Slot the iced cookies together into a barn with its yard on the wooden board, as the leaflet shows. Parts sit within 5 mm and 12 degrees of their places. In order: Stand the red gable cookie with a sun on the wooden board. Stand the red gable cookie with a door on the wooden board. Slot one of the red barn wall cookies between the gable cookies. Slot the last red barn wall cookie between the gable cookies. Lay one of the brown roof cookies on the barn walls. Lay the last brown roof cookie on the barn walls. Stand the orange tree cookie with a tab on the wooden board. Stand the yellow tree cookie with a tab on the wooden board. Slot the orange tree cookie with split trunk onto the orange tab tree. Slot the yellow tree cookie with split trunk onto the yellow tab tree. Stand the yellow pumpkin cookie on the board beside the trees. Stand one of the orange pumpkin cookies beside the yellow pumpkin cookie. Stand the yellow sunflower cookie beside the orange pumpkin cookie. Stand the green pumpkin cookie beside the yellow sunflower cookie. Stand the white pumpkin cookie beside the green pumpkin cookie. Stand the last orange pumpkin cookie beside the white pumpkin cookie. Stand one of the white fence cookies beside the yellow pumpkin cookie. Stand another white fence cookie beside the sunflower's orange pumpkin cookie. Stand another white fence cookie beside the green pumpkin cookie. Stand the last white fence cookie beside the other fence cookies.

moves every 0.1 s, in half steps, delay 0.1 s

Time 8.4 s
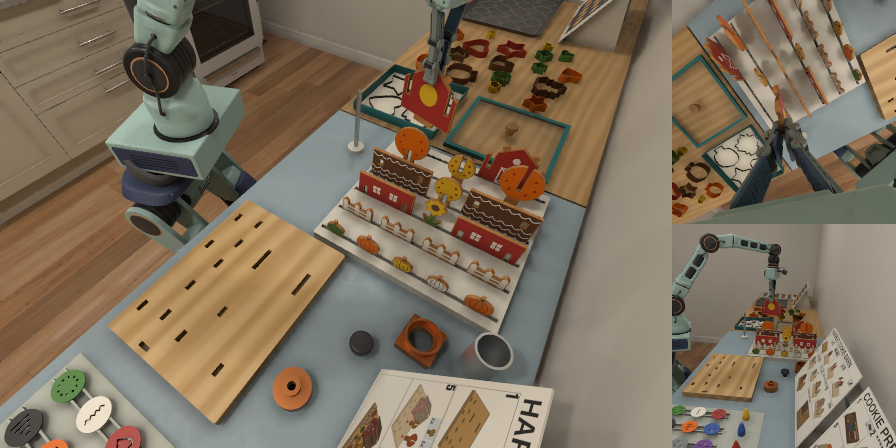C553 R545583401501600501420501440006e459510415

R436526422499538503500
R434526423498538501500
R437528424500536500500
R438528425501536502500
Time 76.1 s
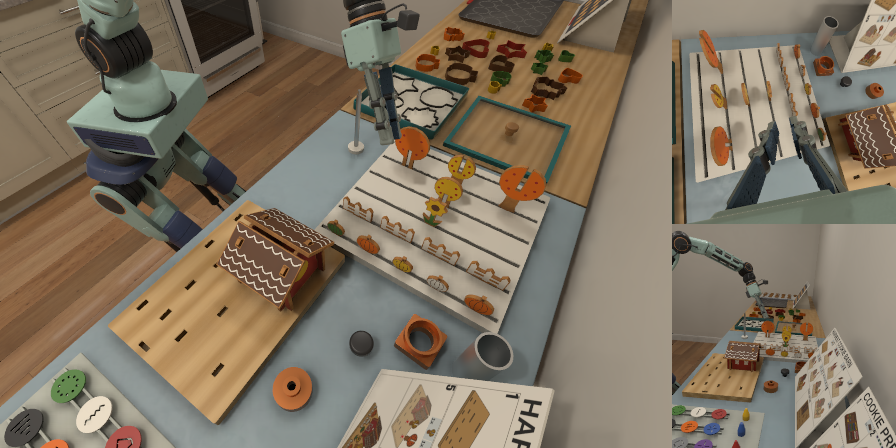C553 R528602384526586456445475420022e427513419

R585508521518498484500
R576510517517498485500
R568512512514500489500e538542477
R558514507511500491500
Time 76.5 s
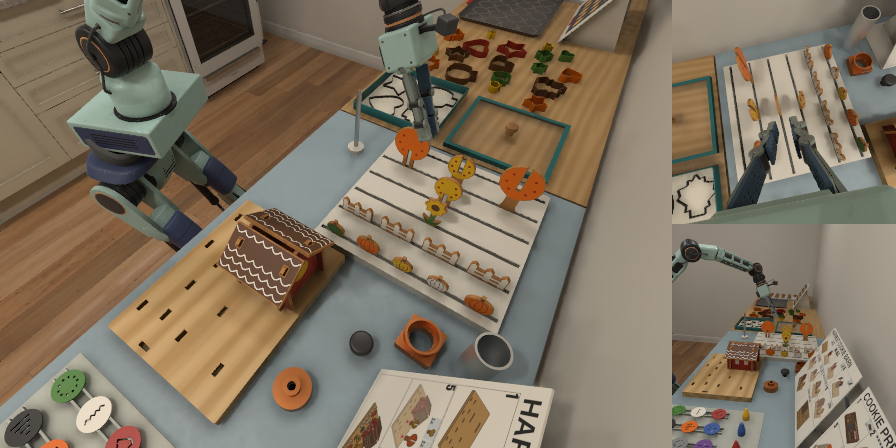C553 R547603389534588468444492418022e437521414

R542518500508500493500
R523514500
R509506499501500497500
hold
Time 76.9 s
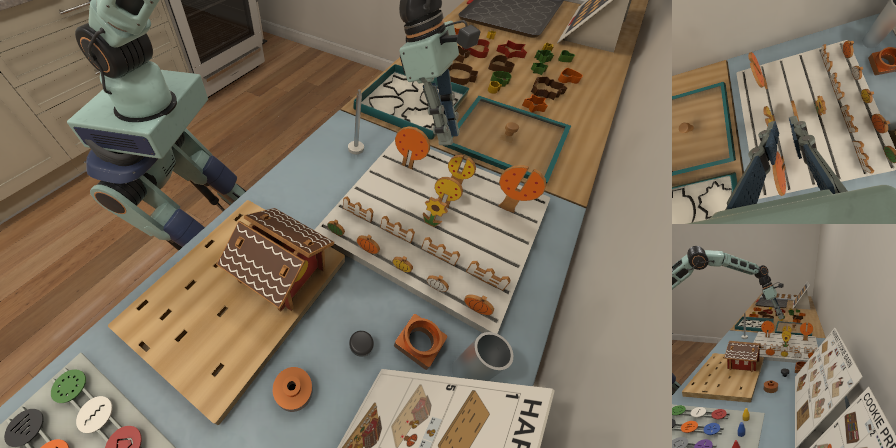C553 R556607390538589474443500418022e443528411

hold
hold
B505499500
B516498500
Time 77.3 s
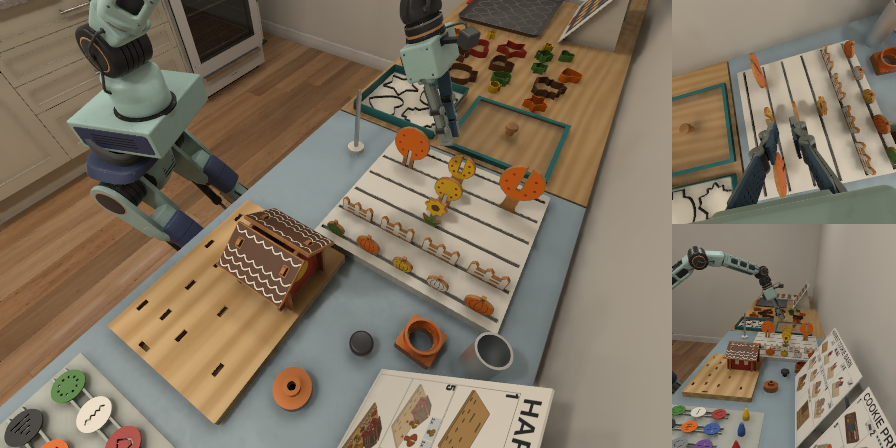C553 R556607390538589474443500418022e443528411

B531497500
B544496500
R503504501 B553495500
B555495500
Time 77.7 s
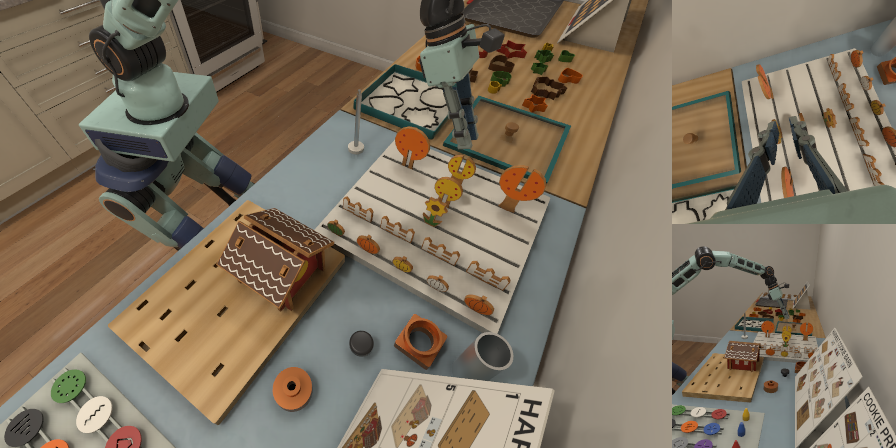C553 R567606386539588474443500418022e454528408

B550495500
B541496500
B526497500
hold
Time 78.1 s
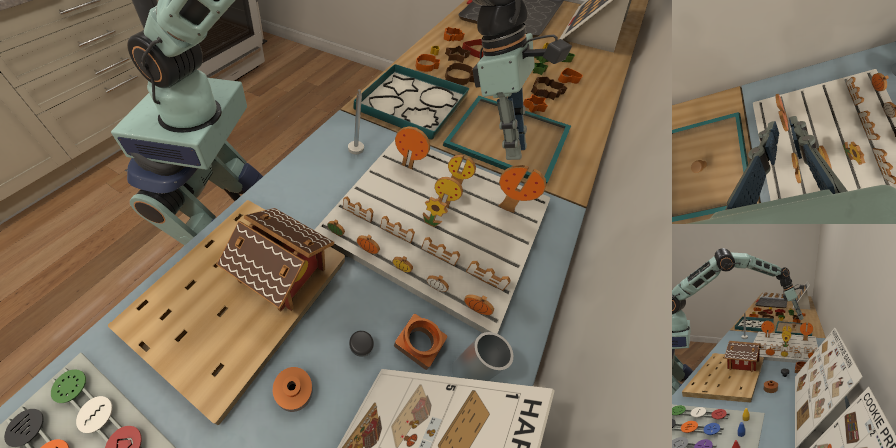C553 R589607379538589474443500418022e475528401

hold
hold
hold
hold
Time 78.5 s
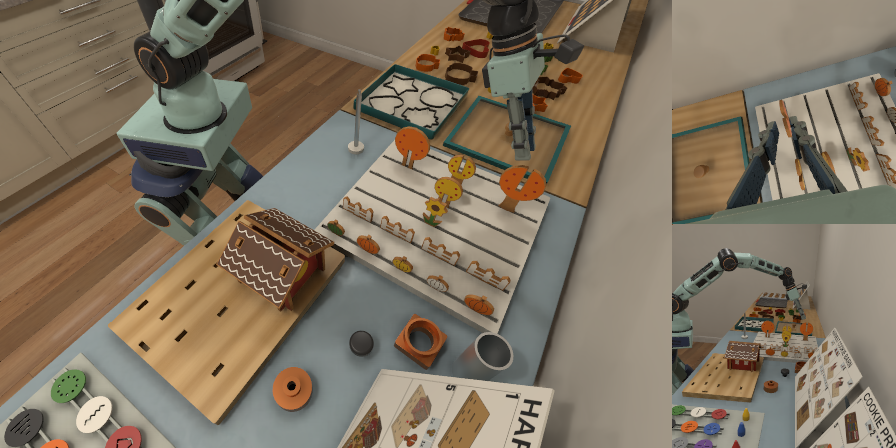C553 R590606379538588474443500418022e477528400

hold
R500502500
R506514494
R510530489
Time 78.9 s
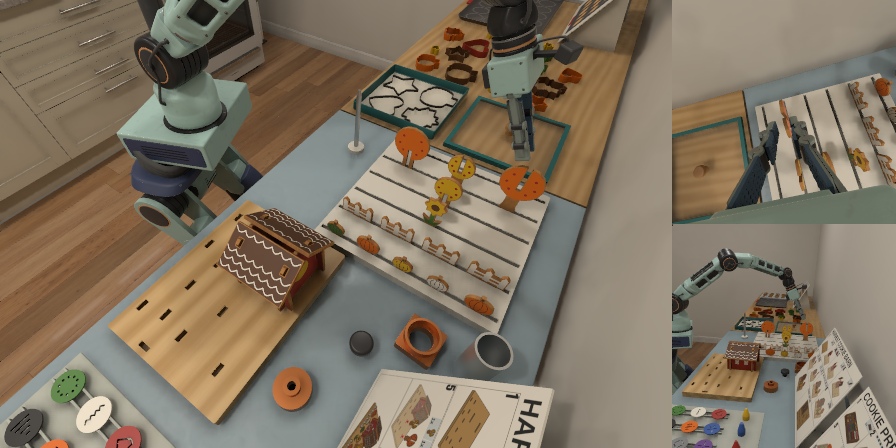C553 R591607379538588474443500418022e477528400

R519546486
R525556483
R524552485
R517536490
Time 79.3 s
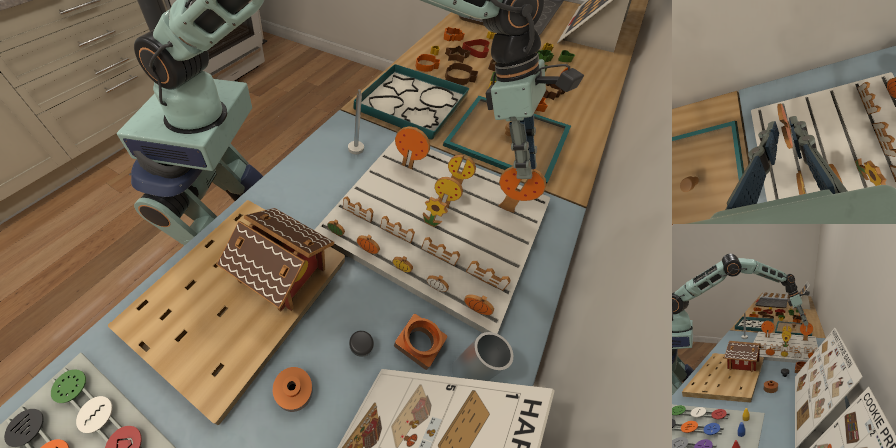C553 R595617375538589474443500418022e482534399

R509518495
hold
hold
R500498500500500500485
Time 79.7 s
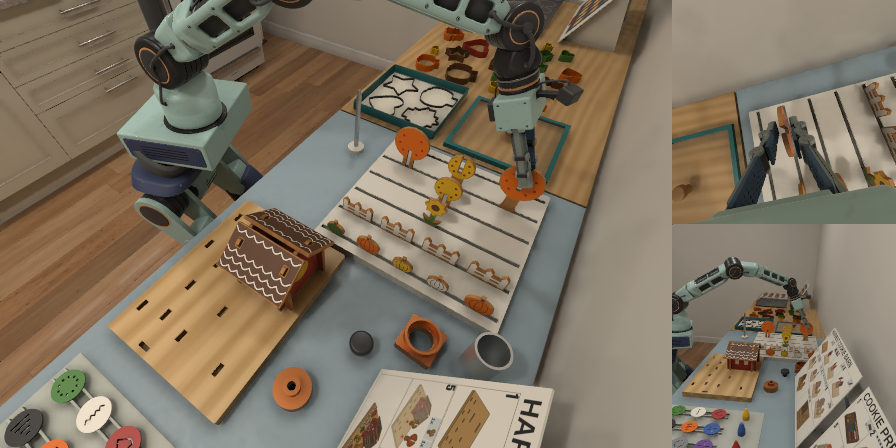C553 R597621374538589474443500418022e484538398

hold
hold
hold
hold
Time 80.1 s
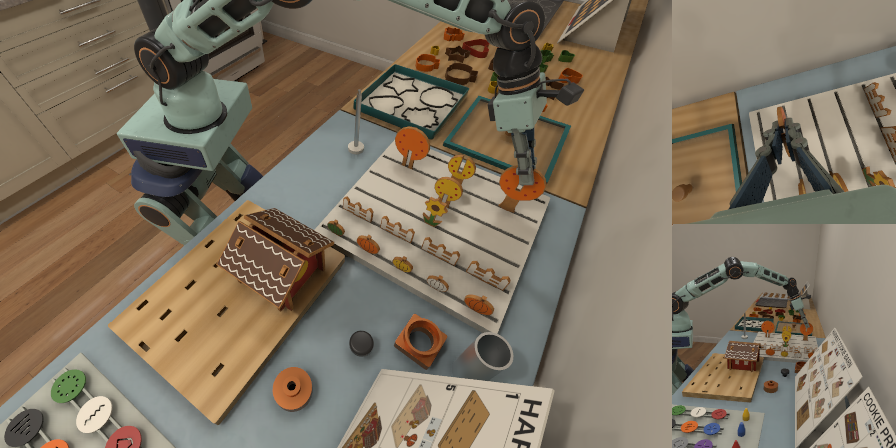C553 R597621374538589474443500418007e484538398

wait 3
R497500499
hold
R498500501
hold
hold
R500486500
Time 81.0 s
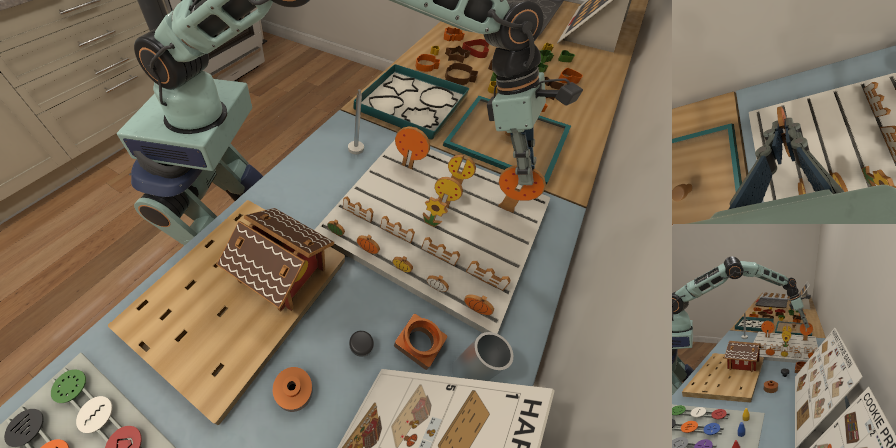C553 R596621374538589474443500418007e484538398

R500470500
R497452499
R491446496500502500500
R471440483500510500500
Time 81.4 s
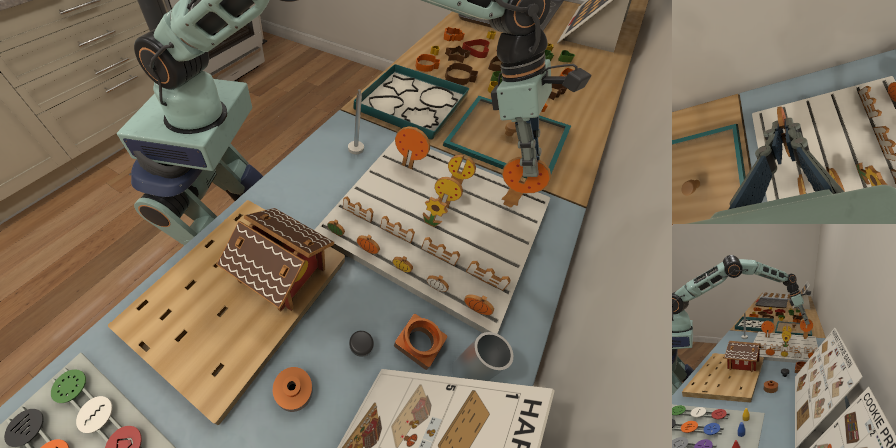C553 R596614374538589474443500418007e483536399

R445442468500518500500
R425456454500522500500e445448491
R414470447500526500500
R408484446501528502500
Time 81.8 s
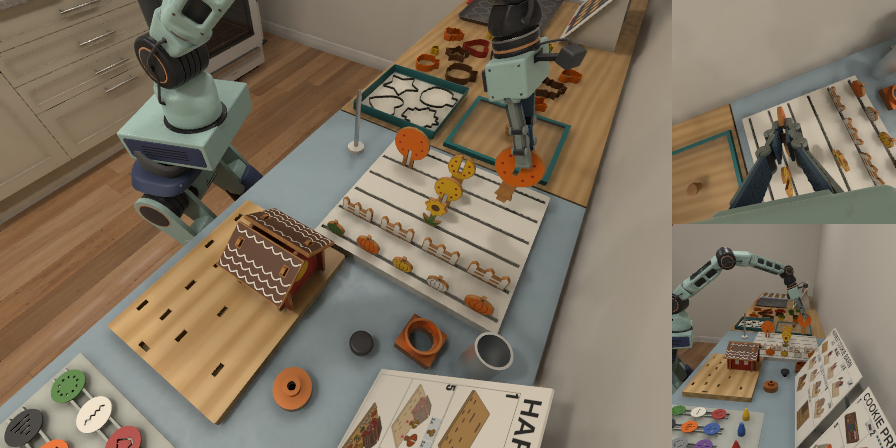C553 R586603368536588469434500425007e474526399

R410488447501530502500
R407492444501530502500
R407494444501530502500
R407494444501530502500
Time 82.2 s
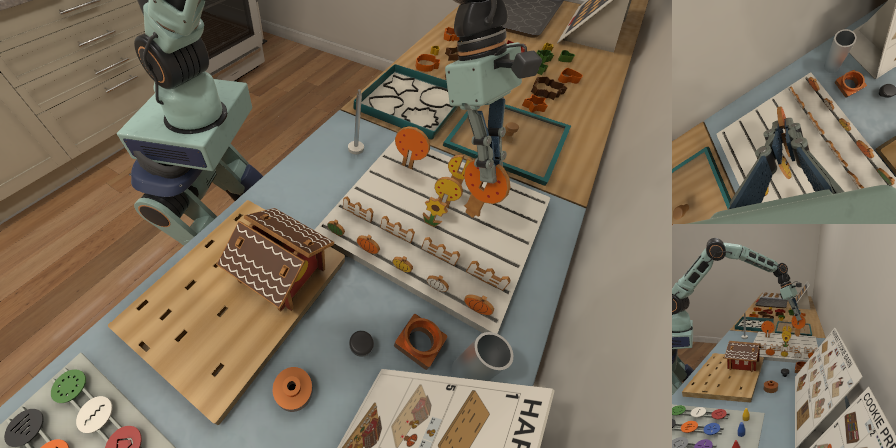C553 R566600356528588463420501440007e462516399

R407494444501530502500
R408492446499530503500
R408492446499530503500
R408494446500528500500e461482501
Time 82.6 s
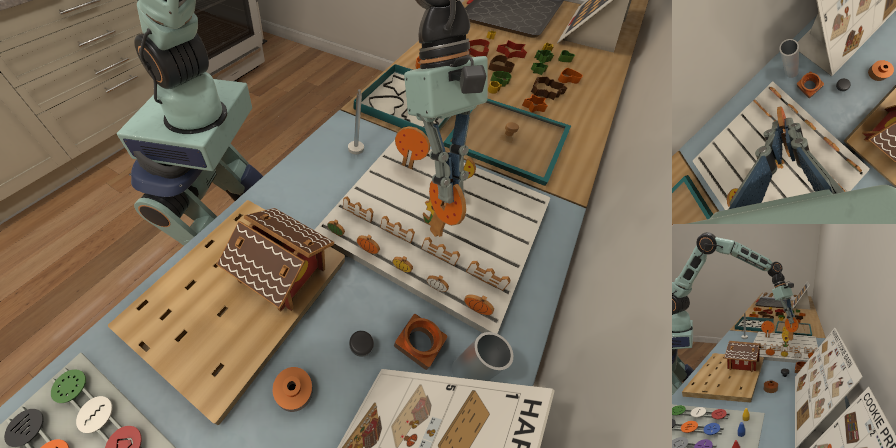C553 R543599343518589457407500462007e453510401

R407494444500528500500
R408494446501530502500
R410492447501530502500
R408494446498528501500
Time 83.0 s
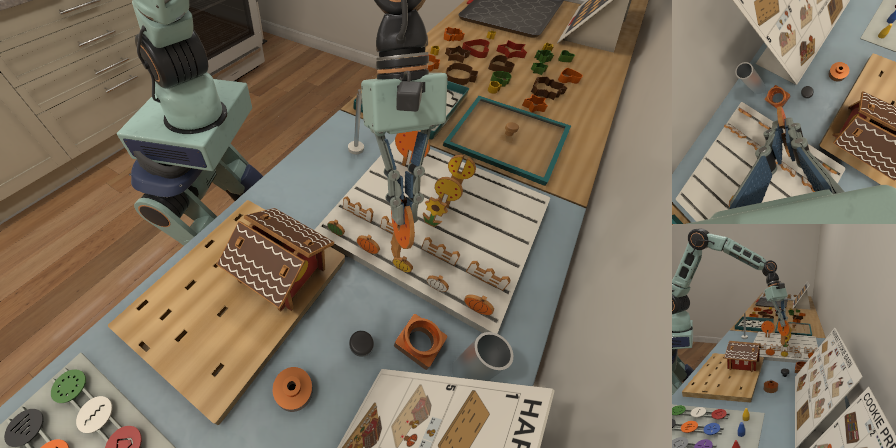C553 R526598332510589455402501480007e445507402

R406494445498530501500
R408494446501530502500
R408492446501530502500
R406492445501528502500
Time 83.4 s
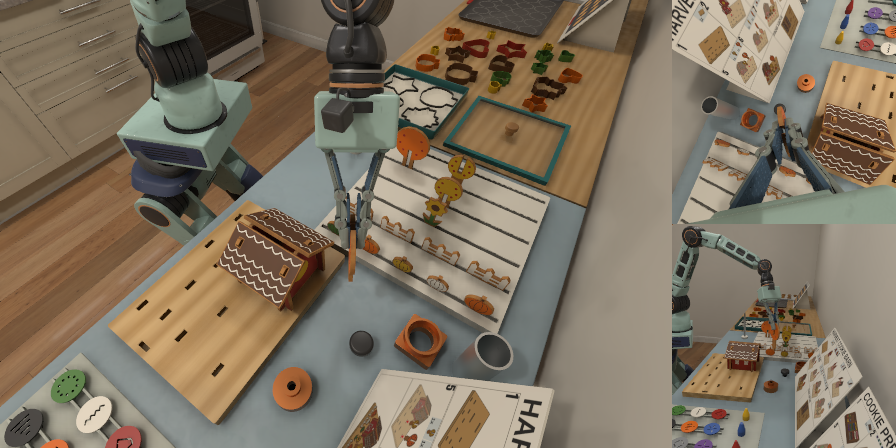C553 R503596319498589454400500505007e440505403

R408492446500528500500
R408494446498530501500
R410494447498528501500
R413496450500526500500
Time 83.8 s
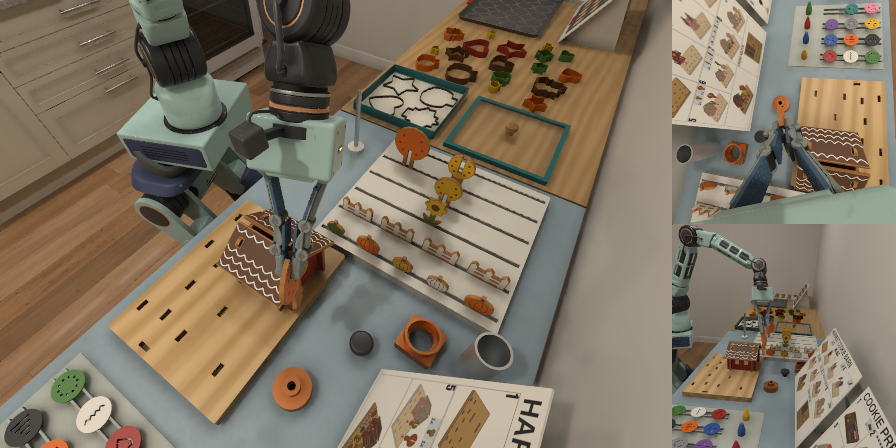C553 R483595307488589455404500526007e436504401

R413500450500528500500e489506474
R420508453499526503500
R429516456499522503500
R438526463498520501500
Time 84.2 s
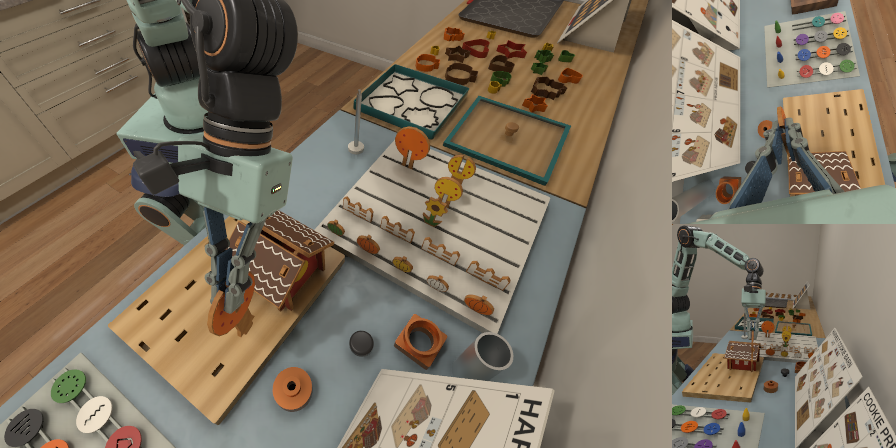C553 R465596296479589459410499544007e434505396

R445536468500518500500
R459544476500512500500
R471548483498508501500
R482546490498506501500
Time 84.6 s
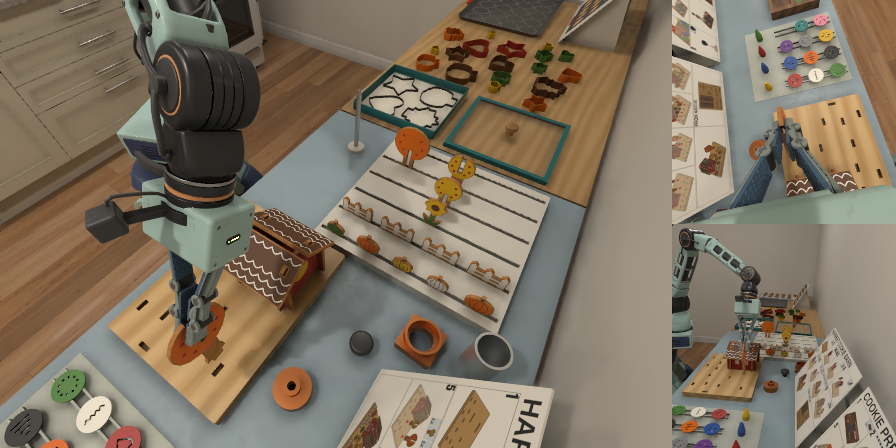C553 R455604290475589462416499554007e434508390

R490544495500504500500
R495538496
R497530499
R500520500
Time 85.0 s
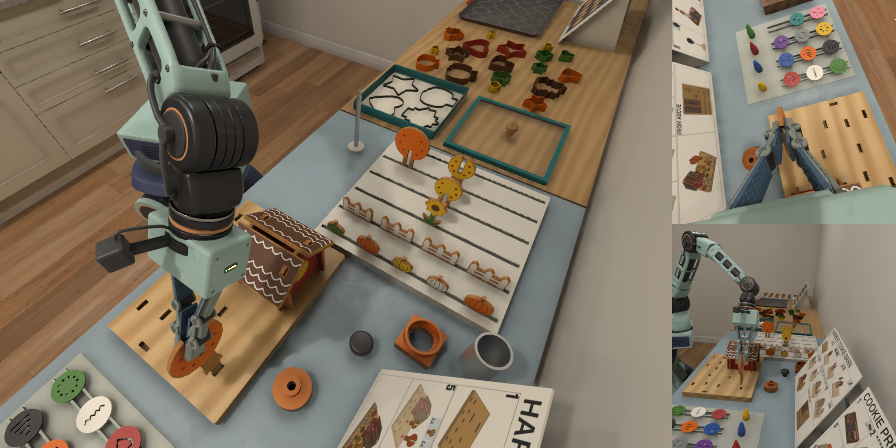C553 R452613288473589462418499557007e436511386

R500512500
R500506500
hold
hold
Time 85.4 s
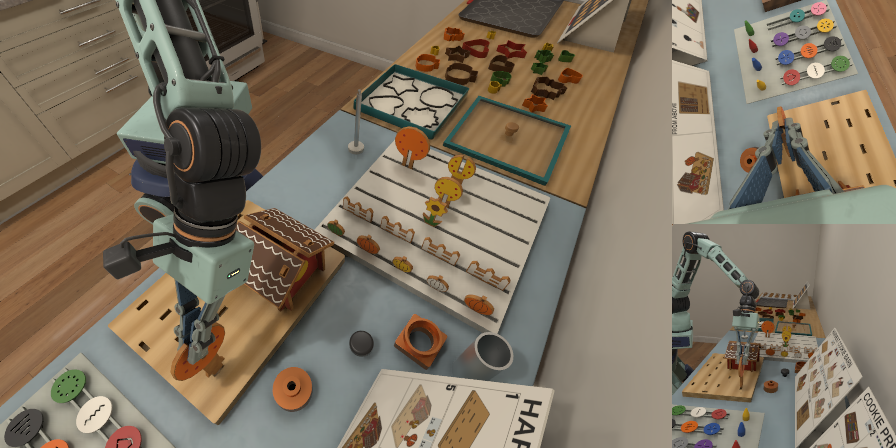C553 R452615288473589462418499557007e437512385

R500500500
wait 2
R498502501
R498504501
R497506502
R497510502
R498510501
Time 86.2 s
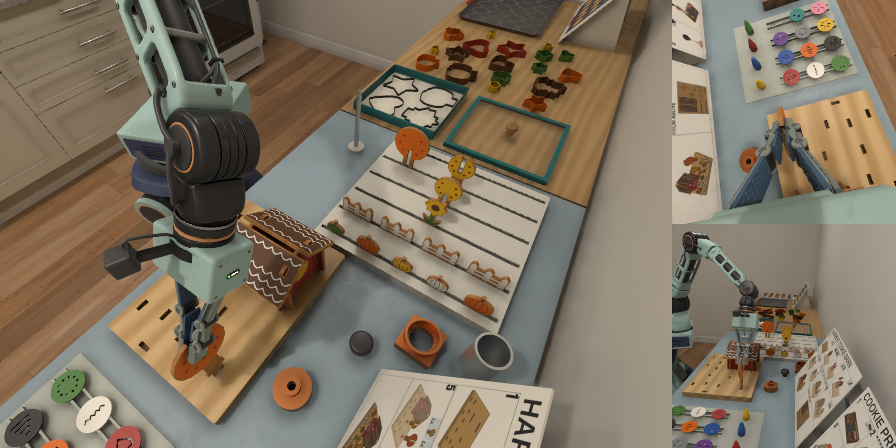C553 R452616289473589462417499556007e437512385

R500510500
R500510500
R500510500
R500508500
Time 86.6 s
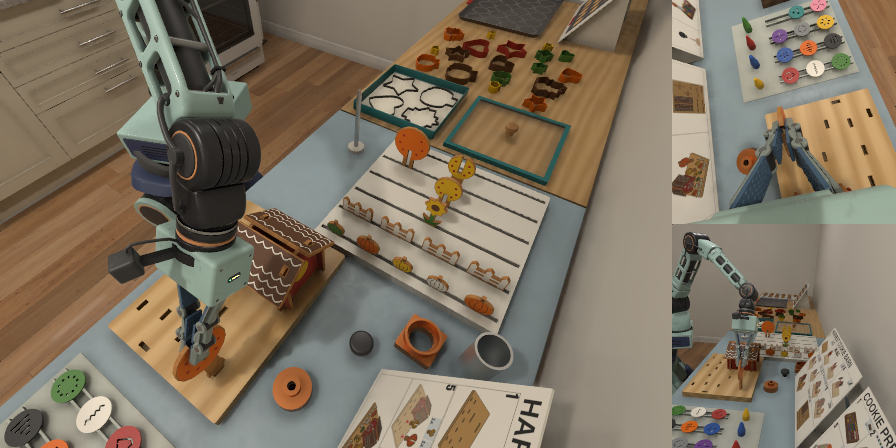C553 R452619289473589462417499557007e437512385

R500508500
hold
R500502500
R500500500500500500505
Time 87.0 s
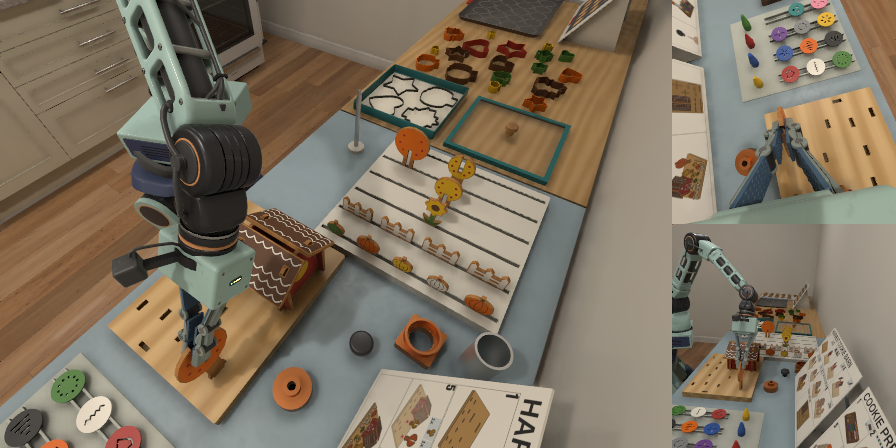C553 R452620289473589462418499557007e438513384

hold
hold
hold
hold
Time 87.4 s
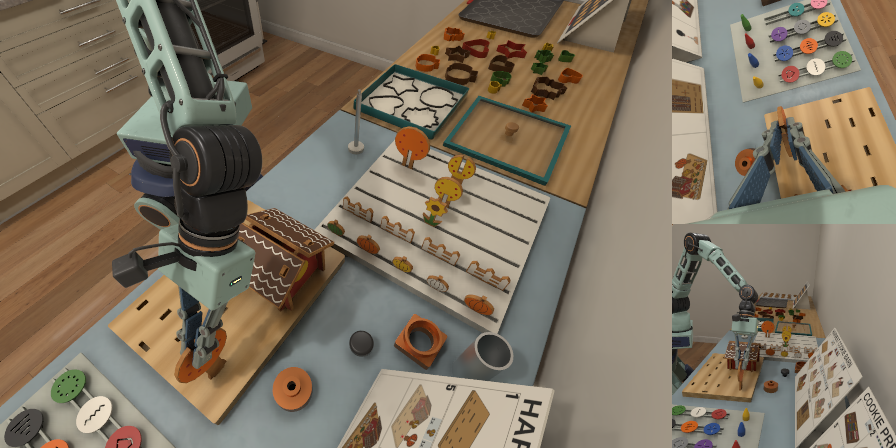C553 R452620289473589462418499557012e438513384

hold
hold
R504488507500500500510
R510472513e488488514
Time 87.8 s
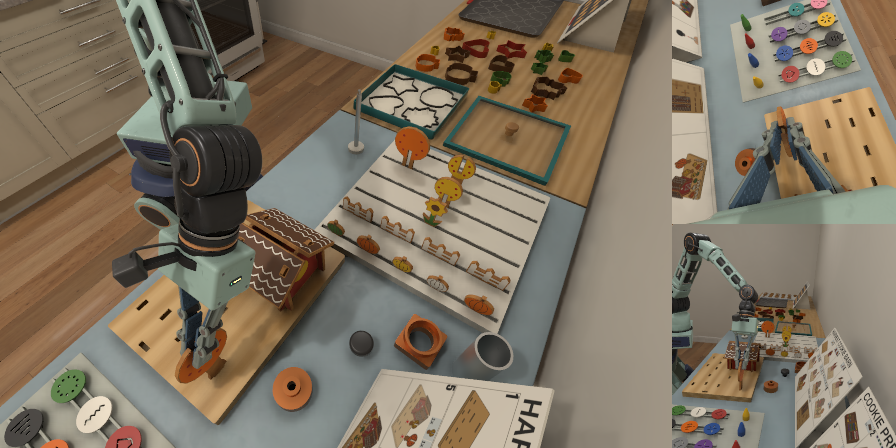C553 R452620289473589462418499557012e438513384

R516448523
R520436530
R537438541503492501500
R552450550505486501500
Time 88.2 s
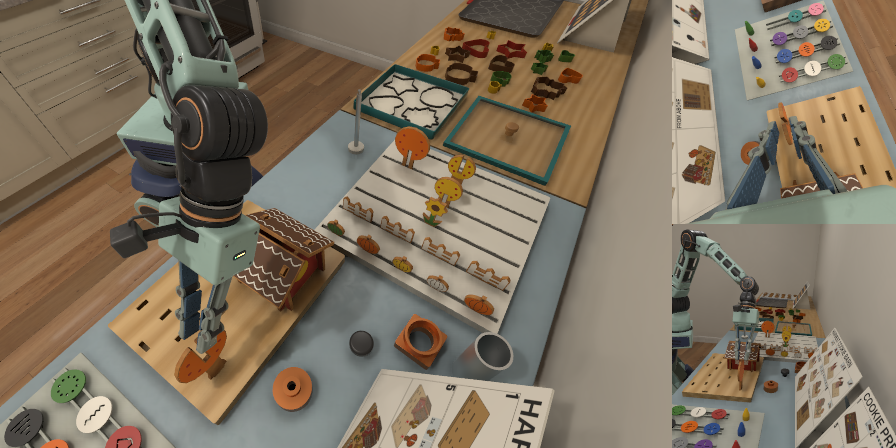C553 R455610293473589462417500556022e436509389

R566470558508478502500
R576490564510472501500
R581502568511470503500
R580504566511470503500
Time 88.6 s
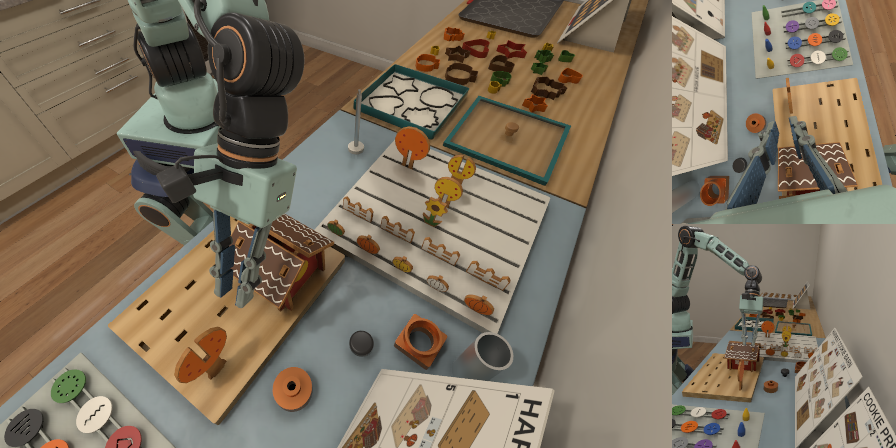C553 R468603306479590463409496542022e435505397

R583508567513468502500
R581508568513468502500
R581508568513470502500
R583508567512470500500
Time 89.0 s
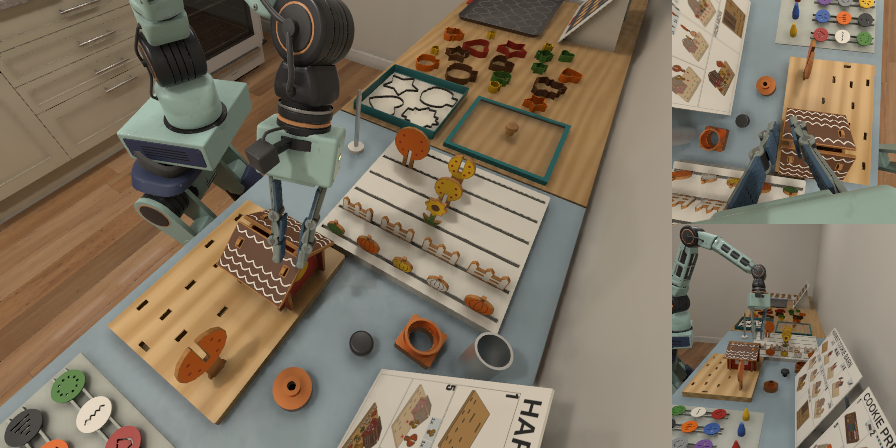C553 R486604320485593466402492520022e437505401

R583510567512468500500e514506496
R581510568511468503500e518508491
R580508566511470503500
R583508567512468500500
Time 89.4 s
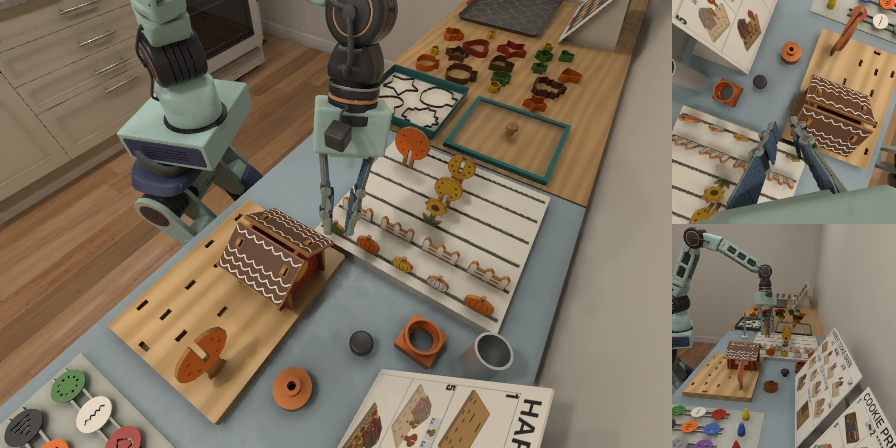C553 R504606335491595471401490496022e441506400

R583508567512468500500
R583508567512468500500
R584510568513470502500
R582510570511468503500
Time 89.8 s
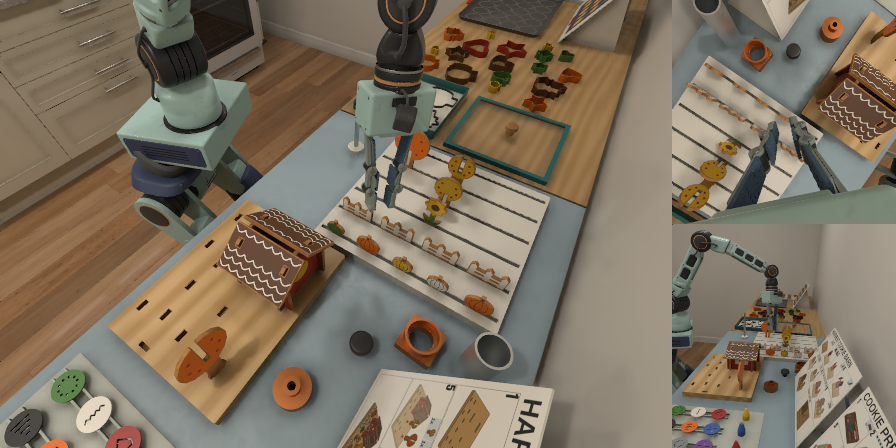C553 R521608350497597478405490472022e448509399

R581508568510468501500
R581508568512468500500e543532483
R582508565512470500500
R581508563510470501500
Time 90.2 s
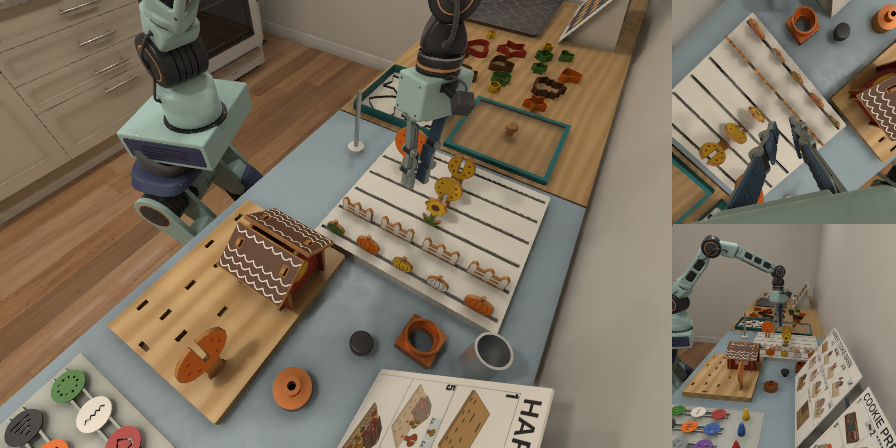C553 R537609363499599484413491452022e458515396

R576508564510470501500
R571510562510472501500
R568512557510474501500
R563512553509476499500
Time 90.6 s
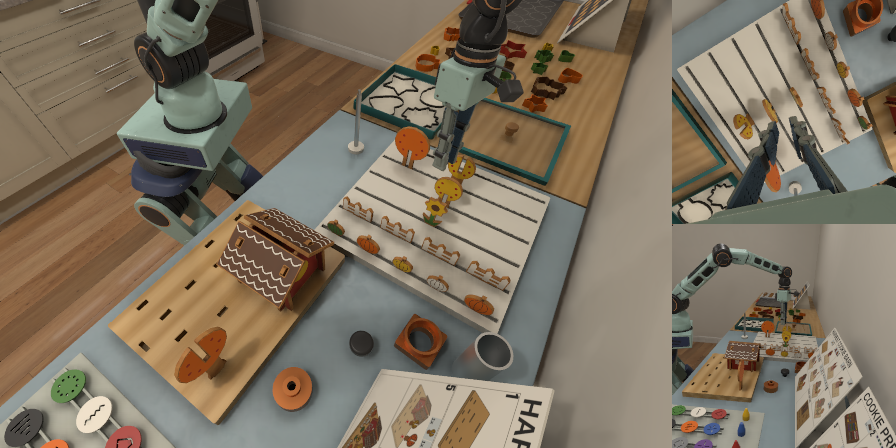C553 R554611377500600492426495433022e470524395

R557516547509478499500
R550520540507480500500
R537522529504486500500
R521520520502492499500
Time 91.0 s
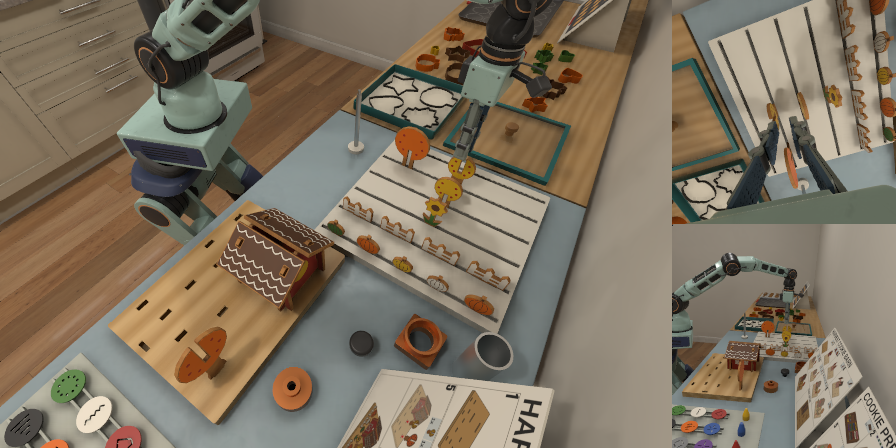C553 R568615389500600500440499420022e481535397

R510512508
hold
hold
hold
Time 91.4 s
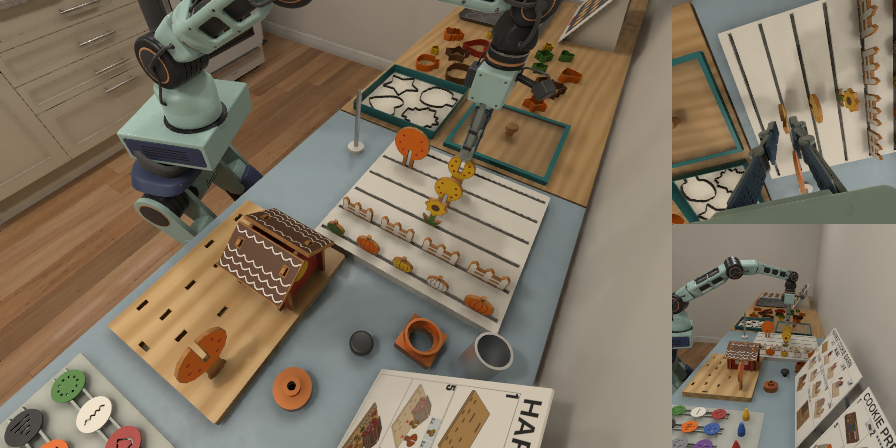C553 R571618392500600500443500418022e484538398

hold
R498508501
R498518501
R498534501
R500542500
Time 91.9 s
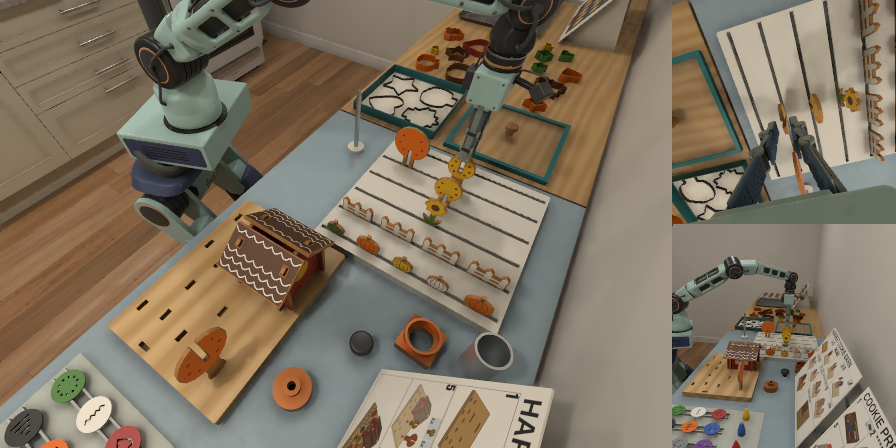C553 R571620392500600500443500418022e484538398

R500536500
R500524500e503512489
R500512500e501508490
Re500502496
